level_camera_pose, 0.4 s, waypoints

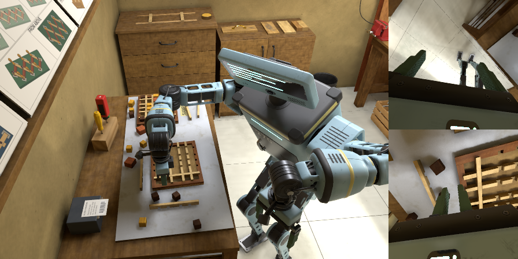R -150 967 875, 0 100 1, -13 -1 99, 20. L 206 805 535, 0 100 0, -58 0 81, 110. Base. Camera 1057, -2 63 78, 100 3 0
R463742469500600501487499599020 L551701384500600500442500581110 B500500500

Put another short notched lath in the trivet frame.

R462745450500600501488499599020
